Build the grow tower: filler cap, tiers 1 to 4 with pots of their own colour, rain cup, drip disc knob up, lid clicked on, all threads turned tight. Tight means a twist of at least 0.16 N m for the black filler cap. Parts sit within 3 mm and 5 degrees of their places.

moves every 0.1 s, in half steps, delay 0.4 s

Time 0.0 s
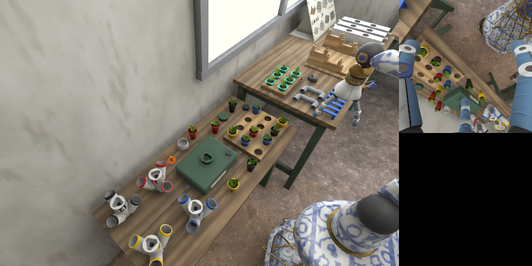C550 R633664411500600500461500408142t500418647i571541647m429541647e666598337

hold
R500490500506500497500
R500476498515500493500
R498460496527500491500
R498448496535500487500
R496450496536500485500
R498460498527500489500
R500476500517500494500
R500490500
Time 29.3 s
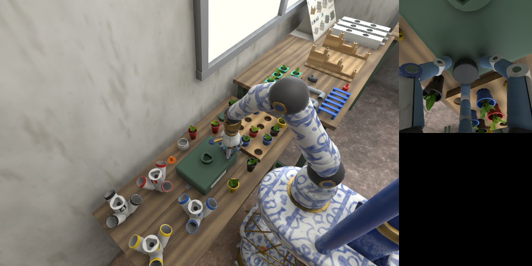C550 R530723408500600500511500599050t500467646i529516646m471516646e555598362

R500498500500394498500
R500500500500394498500
R500500500498394500500
R500500500498396500500
R500500500500394500500
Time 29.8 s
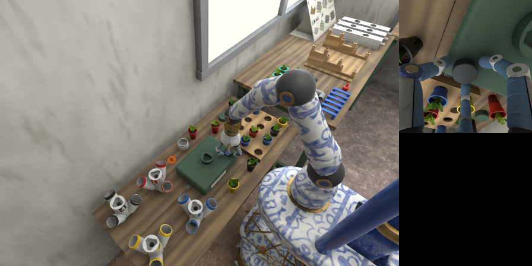C550 R530723408500600501416499555050t500467646i529516646m471516646e562596369

R500500500500394500500
R500498500500394500500
R500498500500394500500
R500500500500392500500
R500500500500394500500
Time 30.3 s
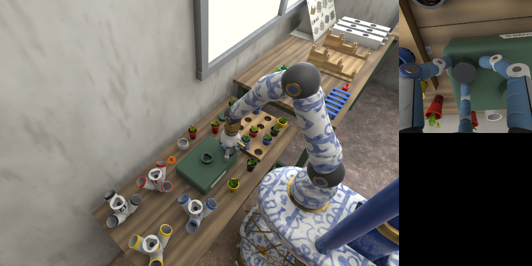C550 R530723408500600500405500468050t500467646i529516646m471517646e566595374

R500500500500396500500e513502515
R500500500500394500500
R500500500500394500500t500502500i499499500m502499500
R502500500500394500500t500504500i497498500m504498500
R500500500500400500500
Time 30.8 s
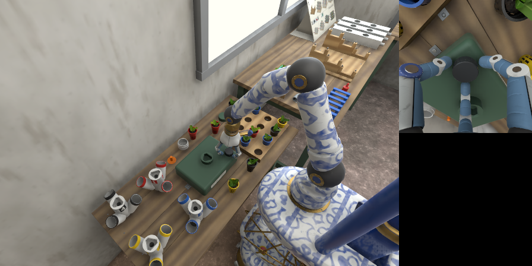C550 R530723408500600500476500403050t500467646i529516646m471517646e571596380

R500500500500438500500t500504500i497499500m504498500
Rt500504500i497499500m503498500
Rt500504501i497499501m503498501
Rt500504501i497498501m503498501
R500500500500500500500t500499500i501500500m504498500
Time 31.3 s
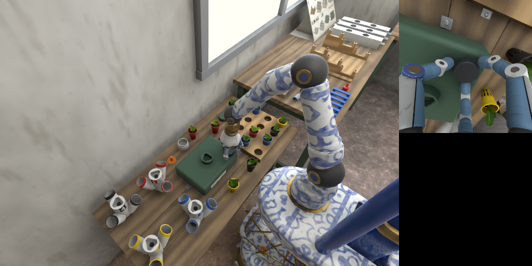C550 R530723408500600500564500423043t500471646i526515646m475515646e575597385

Rt500502499i498499499m502499499
R500500500500508500500t500511495i487493494m512493494
R500500500500544500500t500519493i478488490m520488489
R500500500500584500500t500518493i478488490m521487489
R500500498500604500500t500518492i478487489m521487488
R500502498500608500500t500520490i475486486m524485486
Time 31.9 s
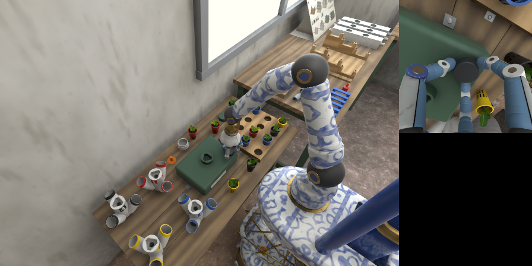C550 R530723408500600500567500426038t500474647i525514647m478513647e576597386

R500502498500606500500t500523489i472485484m526484484
R500502498500606500500t500524488i471485483m527484483
R500502498500606500500
R500502498500608500500
R500502498500606500500
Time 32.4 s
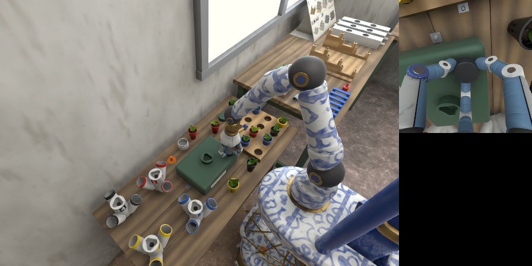C550 R530723408500600500501500400033t500476646i523512646m480512646e572596382

R500502498500606500500
R498502496500606502500
R498502496500608502500
R498502498498606500500
R498502498498606500500
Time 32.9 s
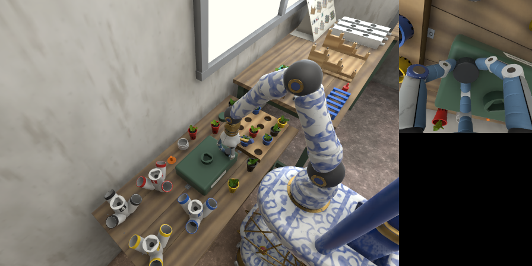C550 R530723408500600501416500445033t500476646i523512646m480512646e567596376

R498502498500606500500
R498502498502606500500
R496502498500606502500
R496502498500608502500
R498500500500606500500i473484484m528483482
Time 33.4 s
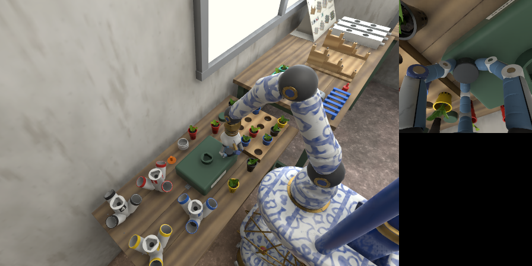C550 R531723408500600500413500550033t500476646i522513646m479512646e562596370

R498502500500606500500
R498502500502608500500
R498502500502608500500
R498502500500606500500
R498502500500606500500
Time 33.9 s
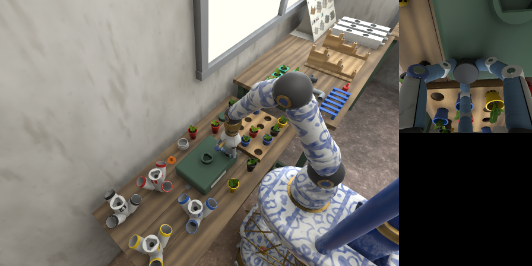C550 R531723408500600500485500599033t500476646i522513646m479512646e558597365

R498502500502606500500
R500502500502606500500
R500502500500606500500
R500502500500606500500
R500502500500606500500
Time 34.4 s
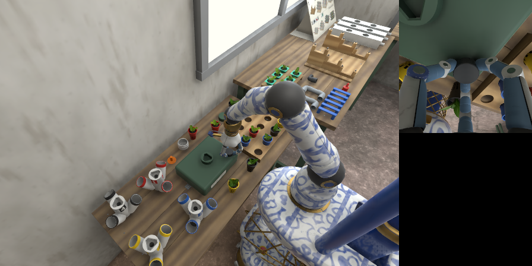C550 R530724408500600500582500558033t500476646i522513646m479512646e551600357

R502502500500606500500
R502502500500606500500
R502502500500606500500
R502502500500608498500
R502502500500600498500
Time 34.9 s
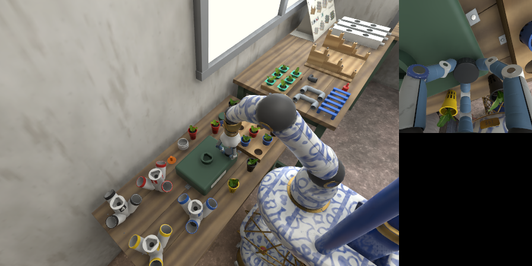C550 R530724408499600500593500463033t500476646i522513646m479512646e544605350

R502502500500564500500
Ri469488484m524480484
R500500500500498500500i468490484m522478484
hold
R502500500i467491484m521476484
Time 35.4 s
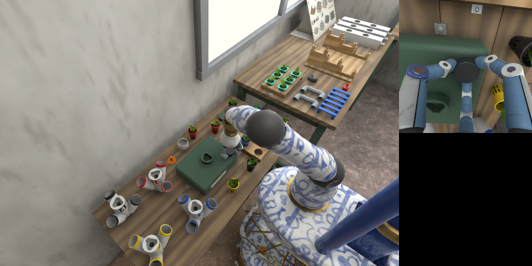C550 R530724408500600500531500405033t500476646i525510646m482514646e538610344

hold
hold
Rt500520491i471492486m519479486
Rt500509497i487497496m509491496
Rt500499500i500500501m500500501
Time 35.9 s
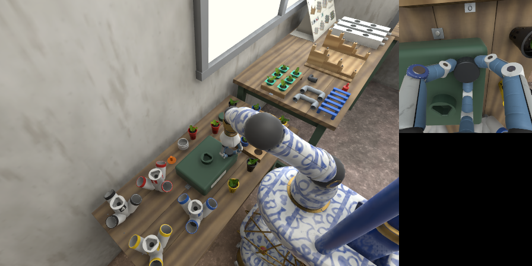C550 R530724408500600500525500403033t500476646i525509646m482515646e538611344

Ri501500500m499500500
Rt500499500i501501500m498500500
Rt500499499i501501499m498500499
Rt500496500i503503500m496502500
Rt500493500i504506500m492502500
Ri504508501m490501501
Rt500497500i504508501m490500501
Ri503506501m492499501
hold
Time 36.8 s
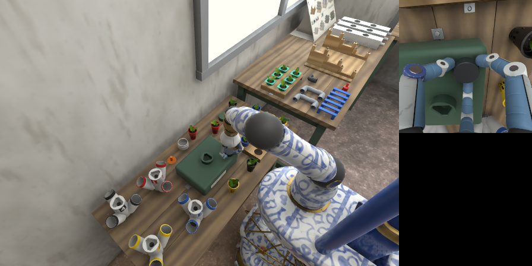C550 R530724408500600500524500403042t500471646i528511646m479517646e538611344

hold
Ri501502500
R500496500m499500500
R500486500i500501500e498486500
R500472500i498498500m502500500e498472500
R500462500i497496500m503500500e500462500
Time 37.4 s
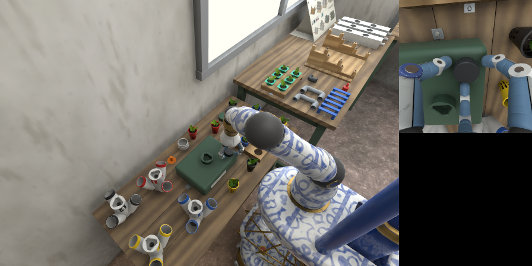C550 R530724408500600500524500403054t500467646i531519646m469517646e538611344

R500452500m503500500e504456498
R500448500m502500500e504454496
R500456500e500458498
R500460500e498460500
R500458500e500458500
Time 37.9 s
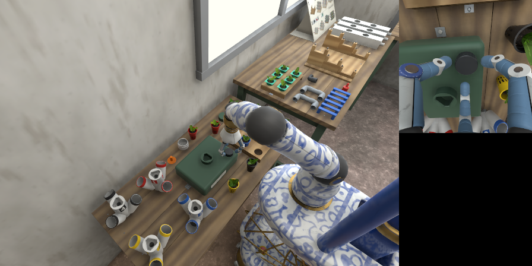C550 R530717408500600500524500403052t500467646i530518646m470517647e538605344

R500458500e500458502
R500456500e500456500
R500456500e500458500
R500458500e500460500
R500462500e500460502
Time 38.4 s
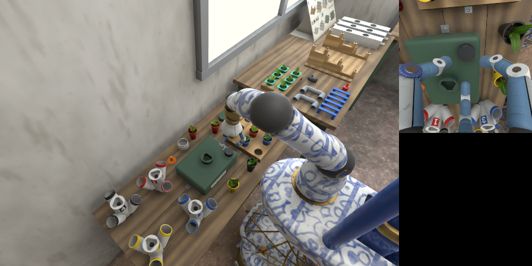C550 R530704408500600500524500403051t500467646i529517646m471517647e539593343

R500460500e500460502
R500460500e500460500
R500460500e500460500
R500460500e498460500
R502464502e496462504
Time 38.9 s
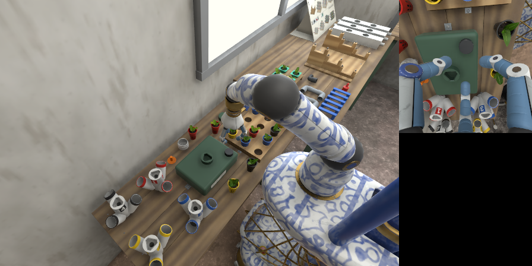C550 R530692408500600500524500403051t500467646i529517646m471517647e539580343

R502476500e493470505
R500490500
hold
hold
hold
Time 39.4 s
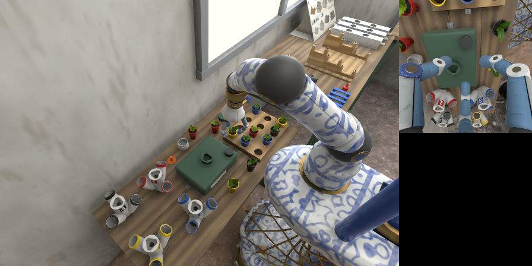C550 R530683408499600500524500403051t500467646i529517646m471517647e538571343

hold
R488500495500490500500t500495500i504502500m496502500
R475500490500476500500t500489500i509505500m491505500
R457504484500462500500t500487500i511507500m489507500
R446506481500452500500m492505500
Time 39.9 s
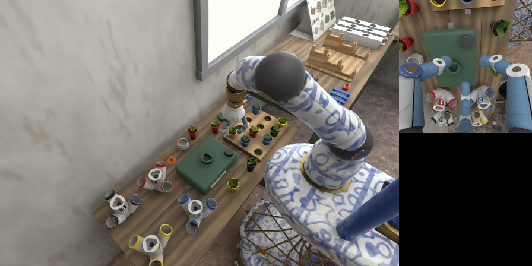C550 R530682408500600500524500403051t500467646i529517646m471517647e538569344

R440508478500446500500
R438508478500444500500i502501500
R438508478500444500500
R438508478500444500500
R438508476500444502500
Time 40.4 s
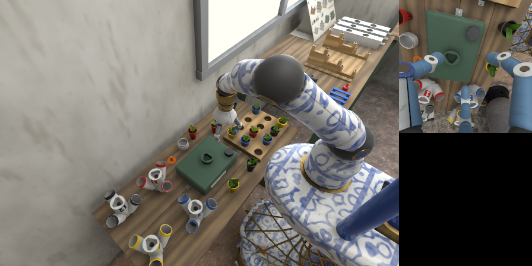C550 R520683404500600500553500415076t500454646i539523646m461523647e537570342

R438508476500446502500
R438508478500446502500
R438510478500444500500
R438508476500444500500
R438508476500444502500
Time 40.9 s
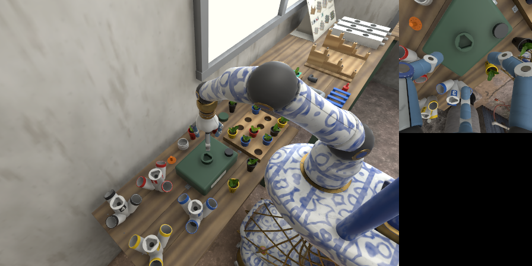C550 R502686398500600500589500454077t500453646i540523646m460523647e535573342

R438508476498444502500
R438508478498446500500
R438510478500446500500
R438510478500444502500
R438508476500444502500
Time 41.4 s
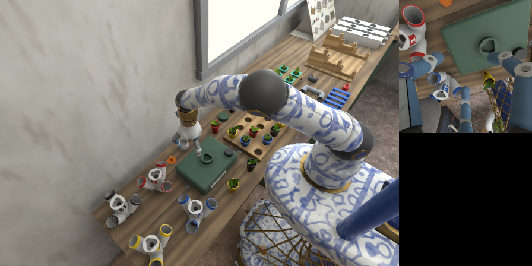C550 R485688392500600500600500505077t500453646i540523646m460523647e531578342

R438508476500444502500e480536504
R438508476500444502500
R438510478500446502500
R440512480500446502500
R440514476498446500500
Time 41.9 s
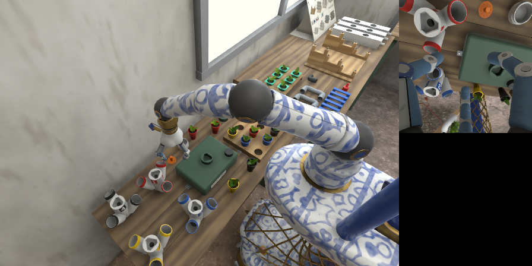C550 R468691386501600500584499555077t500453646i540523646m460523647e526586345

R446524479498446500500
R455532484500448502500
R475532492500460502500
R490528497500474502500
R500516500500486502500
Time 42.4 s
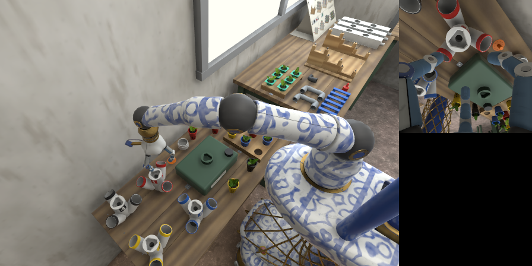C550 R452694379501600500545500589077t500453646i540523646m460523647e520599348

R500504500
hold
hold
R500522496500502500500
R499544490t500503500i498499500m502499500
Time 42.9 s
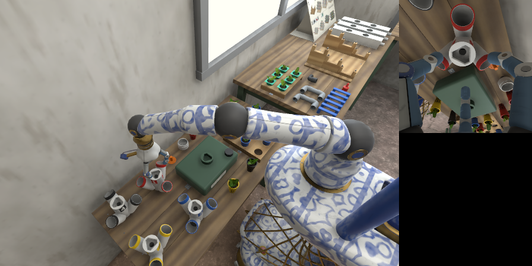C550 R447701378500600500519500598077t500453646i540523646m460523647e518608351

R497556490500502500500t500504500i495497500m505497500
R499556494t500513498i484491497m516491497
R500552498500502500500t500502500i497498500m503498500
R500542498i503501501m497502501
R500524498m493504501
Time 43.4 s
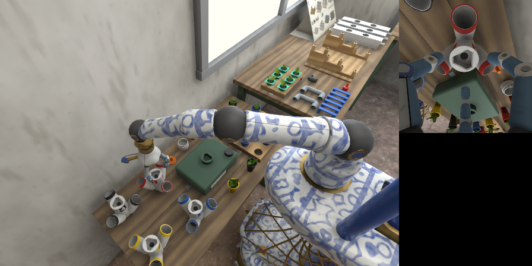C550 R446707376500600500520500598075t500454646i540523646m461523647e517611351

R500506500
hold
Rt500503500i497499500m503498500
Rt500505500i495498500m504498500
Ri495497500m504498500
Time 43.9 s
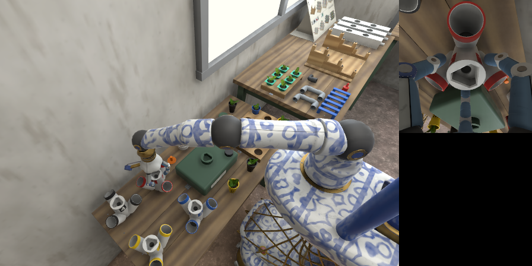C550 R447718376501600500521500598068t500458646i536521647m464521647e516621352

Rt500505500i495497500m504497500
Rt500505500i495497500m504497500
Rt500505500i495497500m504497500
Rt500505500i499500499m504498500
Rt500504499i493496498m506497499
Rt500514495i480488492m519490493
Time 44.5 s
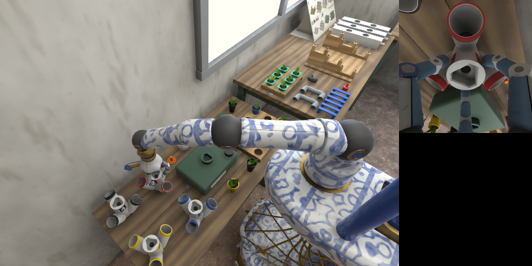C550 R446718376500600500521500598059t500463646i532518647m467519647e516621352

Rt500510497i484490495m514492495
Rt500505499i491495498m507496498
hold
hold
R500478500
R502454502
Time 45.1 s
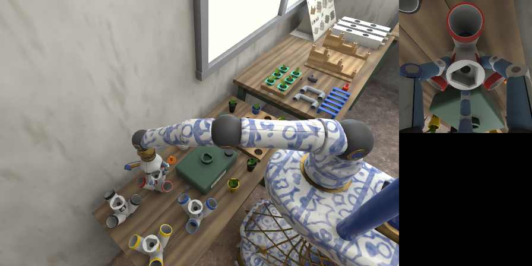C550 R446718376500600500521500598049t500468646i528516646m471517646e516621352

R511438509t500506498i491495497m508495497
R522430522t500507498i490495497m509495497
R542430544t500508497i489494496m511494496
R564434566t500509497i488493495m512494496
R577440580t500510497i486493495m513493496e530416519
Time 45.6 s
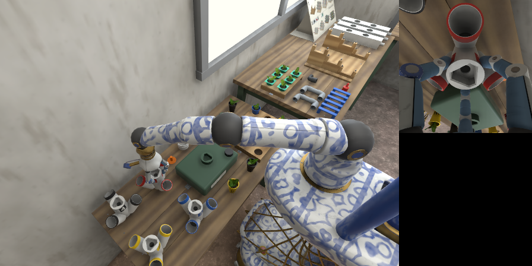C550 R447712376500600500521500598050t500467647i528516647m471517646e517613351

R582446584i486492495m514492495
R584452587t500511496i485492494m515492494
R586456589t500512496i484491494m516491494
R588466591500502498500t500513496i482490493m517490494
R588476591t500514495i481490492m518490493
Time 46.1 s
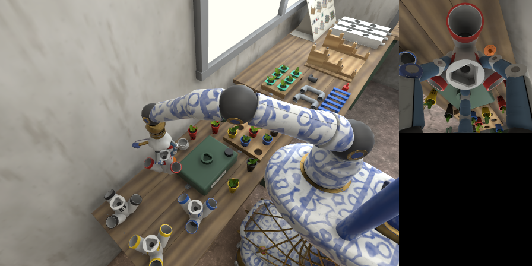C550 R460696389499600500521500598049t500467646i528516647m471516646e522594354

R590490587i480489492m519489492
R587502575t500515495i479489491m520488492
R567512535t500516494i478488490m521488491
R539518496t500517494m522487490
R516512483t500518493i477487489m523487489
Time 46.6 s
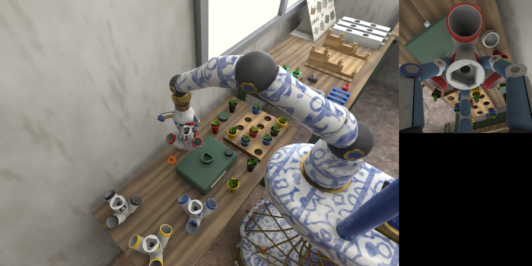C550 R483686413500600500522500598049t500468646i528516646m471516646e532579365

Ri476486488m524486489
Rt500519493i475486488m525486489
Rt500520492i474485487m526485487
R500498496t500521492i473485486m527485487
R506500476t500522491i472484485m528484486
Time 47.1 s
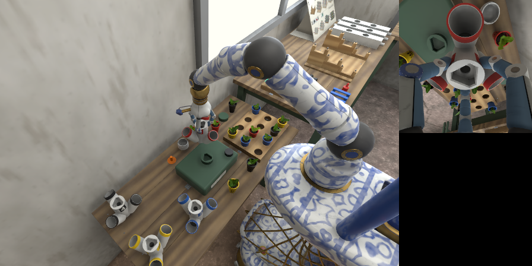C550 R498689420500600500522500598048t500468646i527516646m471516646e537575370

R514502455
R519500433t500523490i470483484m529483484
R522504422t500524490i469483483m530482484
R519512431t500525489i468482482m531482482
R515520449e499496474
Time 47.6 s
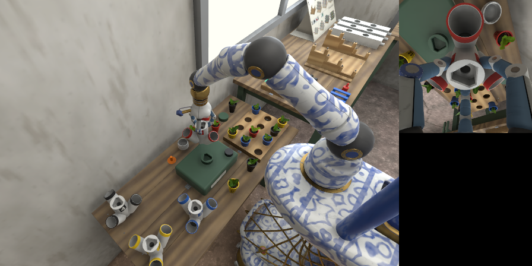C550 R499689417500600500522500598048t500468646i527516646m472516646e538573367

R509526473e491506487
R503526490e490512501
R500522500e491512507
R500516502e491510507
R500516500e491510505
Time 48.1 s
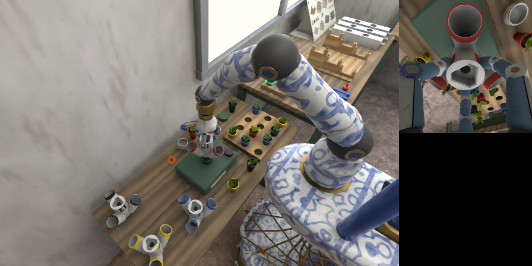C550 R503692401500600500522500598047t500469645i527516646m472516646e539569360

R500516500e493510505
Re498504504
hold
hold
hold
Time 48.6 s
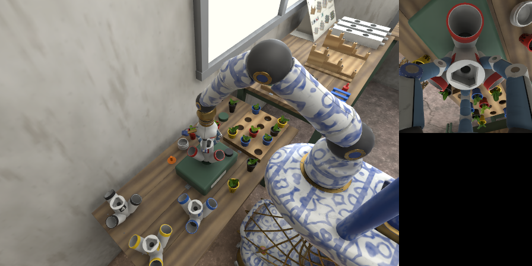C550 R503698400500600500522500598047t500469645i527516646m472516646e537572361

R502500500t500513496i483490493m517490493
Rt500501500i499500500m501500500
Rt500499500i501500500m499500500
R500500500t500499500i501501500m499501500
Rt500498500i501501500m499501500
Rt500498500i502501500m499501500
Rt500492500i508504500m494504500
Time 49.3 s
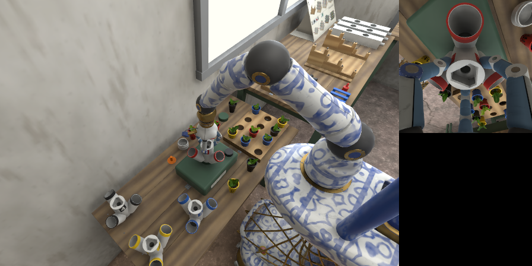C550 R504699400500600500522500598049t500468646i528516646m471516646e536573361

R500500500500500502500
Ri505503500m496502500
hold
hold
hold
R500482500
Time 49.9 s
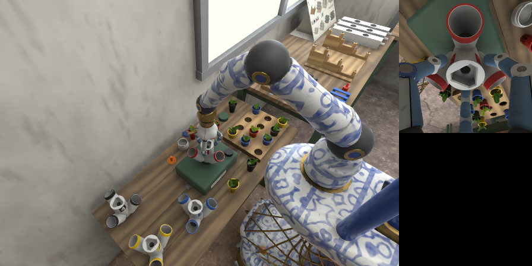C550 R504699400499600500522500598066t500459646i536521646m465521646e536573361

R500464502
R503458512500498500500t500504500i494497499m505497499
R507462527500494498500t500501500i499499500m500500501
R513470555500486498500t500505500i493496499m507496499
R518480580500478500500t500499501i502501501m498501501
R524492603500474500500
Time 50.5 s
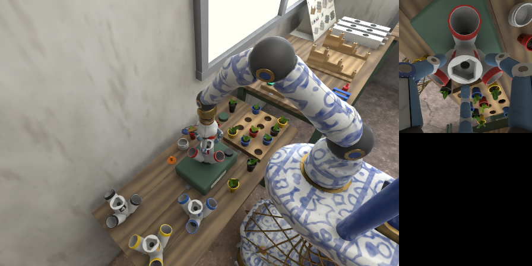C550 R504693401499600500521500598066t500459646i536521646m465520646e539569360

R527502613500472500500
R529512617500470500500
R529522615500470500500
R528540609500470500500
R522558601500472500500
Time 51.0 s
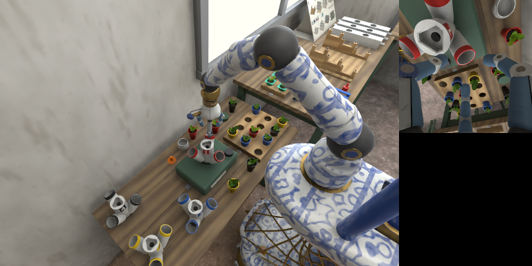C550 R508689420500600500504500600064t500460647i535520647m465520647e542569370

R520574584502472500500
R516584566502472502500
R508572539502478502500e496562538
R503552514502486500500e492542517
R500528502
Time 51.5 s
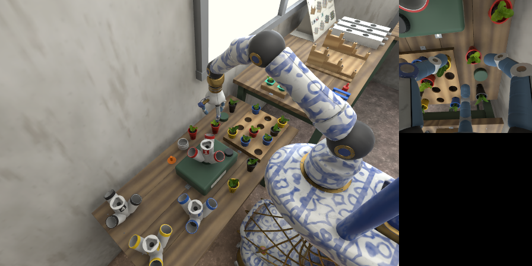C550 R516699450501600499476501597065t500460647i535521647m465520647e544583392

hold
hold
hold
hold
hold
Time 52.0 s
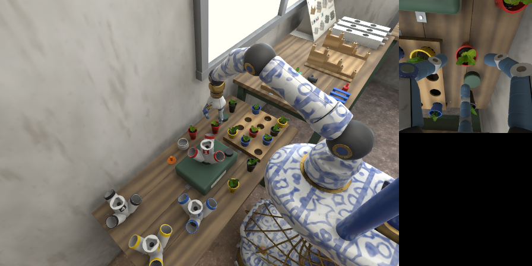C550 R518714457501600500463501593065t500460647i535521647m465520647e544597402

R498520502
R498540502t500502500i497498500m503499500
R498550502t500504499i495497499m505497499
R500550500t500502500i498499500m502499500
R500546500
R500536502
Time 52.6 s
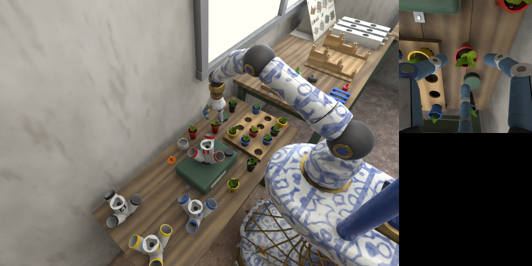C550 R518717457500600500463500593065t500460647i535521647m465520647e544598403

R500520502
hold
hold
Rt500503500i497498500m503498500
Rt500506500i495497500m505497500
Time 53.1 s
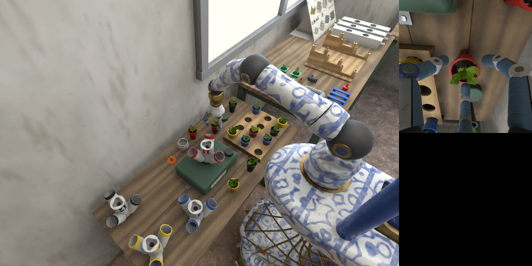C550 R517728458501600500463500593060t500462647i533519647m467519647e543608406

hold
Rt500506500i495497500m505497500
Rt500506500i495497500m505497500
Rt500506500i495497500m505497500
Rt500506500i495497500m505497500
Rt500503499i496498499m504498499
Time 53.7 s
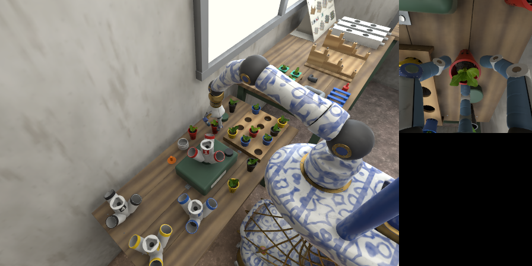C550 R517729458500600500463500593051t500467647i529517647m471517647e543608406

Rt500506497i492495496m508495496
Rt500509496i488493495m512493495
Rm512493495
hold
Rt500509497
hold
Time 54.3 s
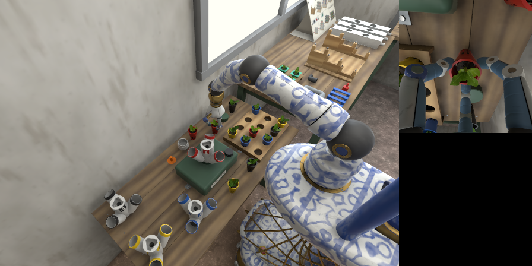C550 R517729458500600500463500593041t500472647i524514647m475515647e542608406

hold
R500480500
R500458498
R501442494
R499436492498498502500
R496428483490490503500
R493422471480482504500i490493496m510493496
R490414455473474507500
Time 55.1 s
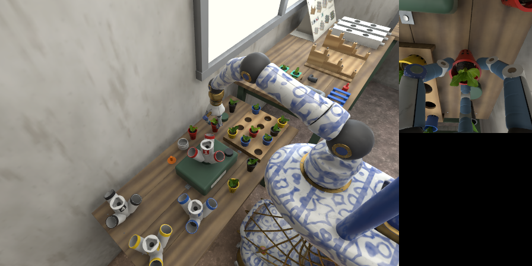C550 R517724457500600500463500593040t500472647i524514647m476514647e543605405

R486412440471472509500
R482408432471472511500
R482410432471472513500
R484416432471472513500
R484428436473474513500m509492496
